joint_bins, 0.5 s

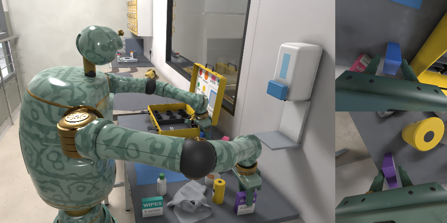R joints 103 35 -111 79 -111 77 -159, 609 -233 65, 15 1 -99, -4 100 0, 39. L joints 86 38 -85 82 94 -90 79, 617 236 56, 25 3 -97, -10 100 1, 56. Torso joints 275. Base. Camera 202 -849 663, 17 91 -38, 98 -18 3

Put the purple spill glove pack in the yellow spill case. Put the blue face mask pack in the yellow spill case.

128 128 128 128 128 128 128 69 128 128 128 127 129 128 128 100 128 128 128 128
